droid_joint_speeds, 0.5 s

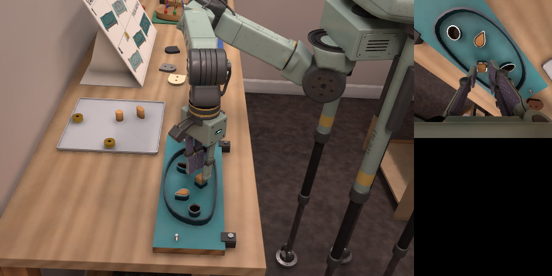R joints 26 110 -78 110 -67 93 52, 597 240 65, 0 1 -100, 57 -82 -1, 24. Torso joints 585. Base. Camera 740 935 687, -17 -78 -60, -98 17 6

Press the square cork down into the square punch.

[0.05, -0.03, -0.04, 0.02, -0.05, -0.01, -0.05, 0.80, 0.000, 0.000, 0.000, 0.000]
